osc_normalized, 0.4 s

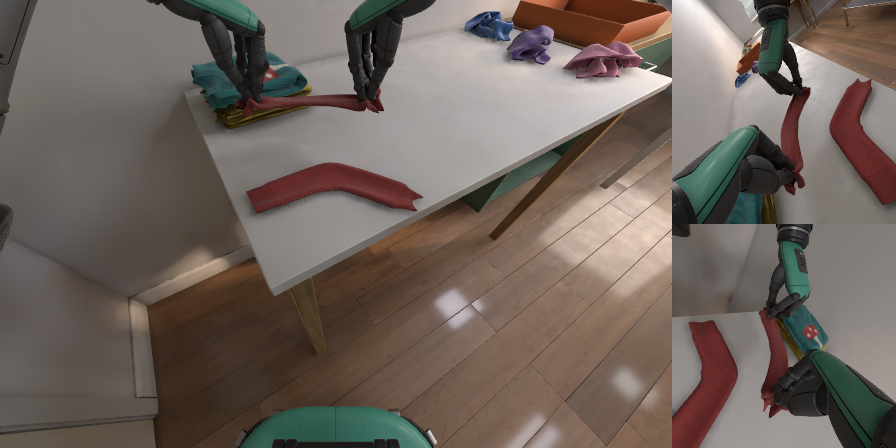R 631 -51 911, -1 -1 -100, 51 86 -1, 0, tips 16 42 125, 23 54 127, 3 49 126, -12 47 121, -28 49 109. L 627 129 910, 1 -1 -100, -55 83 -1, 0, tips 13 -41 125, 21 -51 126, 2 -49 125, -12 -47 121, -28 -49 109. Base. Head 0 32. Camera 245 0 1087, 59 0 -80, 0 -100 0

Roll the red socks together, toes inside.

[-0.183, -0.068, -0.015, 0.000, 0.000, 0.000, 1.00, 0.000, 0.000, 0.000, 0.000, 0.000, 0.000, 0.000, 0.000, 0.000, 0.000, 0.000, 0.000, 0.000, 0.000, 0.000, -0.191, -0.069, -0.012, -0.007, 0.005, -0.007, 1.00, 0.000, 0.000, 0.000, 0.000, 0.000, 0.000, 0.000, 0.000, 0.000, 0.000, 0.000, 0.000, 0.000, 0.000, 0.000, 0.000, 0.000, 0.000, 0.000, 0.000]
